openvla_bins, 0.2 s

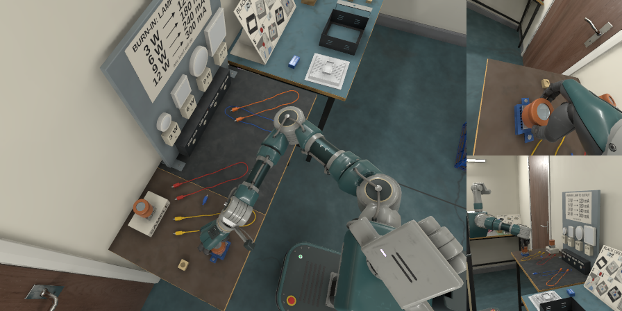R -59 310 1078, 6 42 90, -86 48 -17, 52, tips 15 11 124, 24 78 125, 6 78 125, -10 43 56, -22 42 51. Base. Camera 1185, -7 -42 -91

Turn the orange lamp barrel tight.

128 128 128 128 128 128 142 128 125 128 128 131 128 128 130 128 128 128 128 128 128 128 128 128 128
